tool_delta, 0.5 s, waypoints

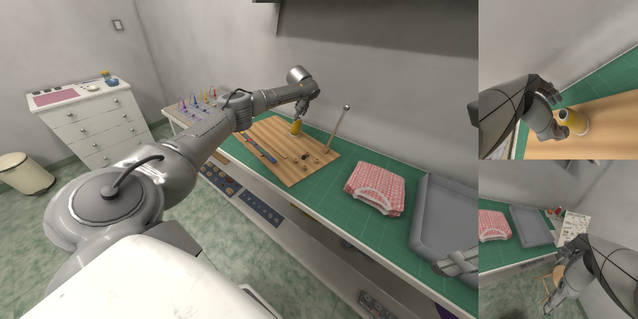R 310 228 46, 0 100 0, 99 0 -10, 104, tips 9 -10 133, 25 112 135, 7 113 135, -11 113 131. L 315 421 760, -1 100 0, -62 0 -79, 55, tips 13 -15 134, 26 -86 135, 7 -87 135, -11 -43 71. Base. Camera 549, 0 70 71, 100 0 0

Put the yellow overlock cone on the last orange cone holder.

R500500500i500500500m500500500r500500500 L500501536500501500487t501493500i500507500m500506500r500500499 B500500500
